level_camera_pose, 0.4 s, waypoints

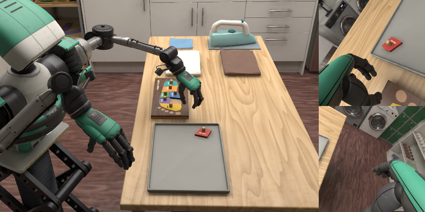R -143 614 732, 0 100 0, 92 0 -39, 96, tips 15 -12 123, 21 106 124, 4 106 125, -13 107 122, -28 104 102. L 105 833 1309, 3 100 2, -83 1 56, 35, tips 15 -22 124, 24 -71 125, 6 -71 125, -10 -40 66, -21 -39 60. Base. Camera 899, -1 54 84, 100 3 0
R464654433500600500592500461096t500500500i500500500m500500500r500500500l500500500 L526708577503600502417501556035t500500500i500500500m500500500r500500500l500500500 B500500500

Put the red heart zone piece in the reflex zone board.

L537710547500600500401500512035t500501500i500499500
